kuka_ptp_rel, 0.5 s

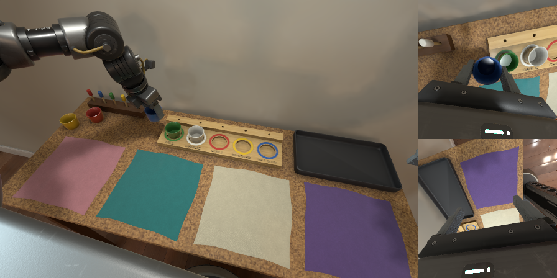R joints 135 50 -121 132 -75 23 -103, 400 -330 1093, 0 0 -100, -100 -1 0, 110. L joints 97 50 -102 101 -70 -4 120, 570 344 963, 24 -9 -97, -35 -94 0, 57. Torso joints 755. Base. Head 16 51. Camera 124 21 1445, 61 17 -78, 27 -96 0

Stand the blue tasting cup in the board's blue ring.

R: PTP_REL {A1 -0.17, A2 0.03, A3 -0.05, A4 0.11, A5 0.10, A6 -0.24, A7 0.09}
L: PTP_REL {A1 -0.66, A2 -11.82, A3 0.64, A4 1.68, A5 -0.51, A6 -2.11, A7 10.46}
L: GRIP(53.0)
SET_torso({t1 1.5})
